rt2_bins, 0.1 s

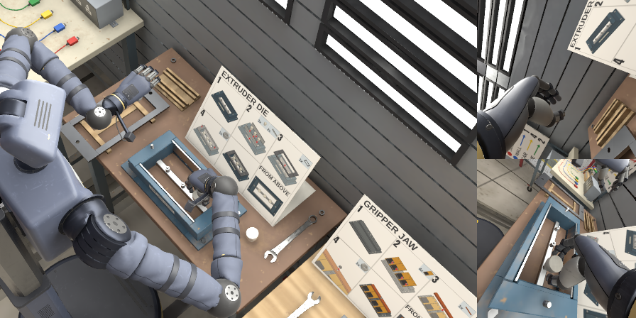R 428 -112 923, 0 -1 -100, 10 99 -1, 43, tips 15 18 125, 24 75 126, 6 76 126, -10 41 64, -22 40 58. L 519 235 1052, 71 41 -57, -69 26 -67, 20, tips 15 -29 124, 21 -64 125, 4 -64 125, -12 -65 121, -28 -66 109. Base. Camera -118 -780 2677, 36 34 -87, 76 -65 6

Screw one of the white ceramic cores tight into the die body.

0 128 128 128 128 129 166 142 128 128 128 128 128 128 128 128 128 128 128 128 128 128 129 128 128 128 128 128 128 202 128 128 128 128 128 128 128 128 128 128 128 128 128 128 128 128 128 128
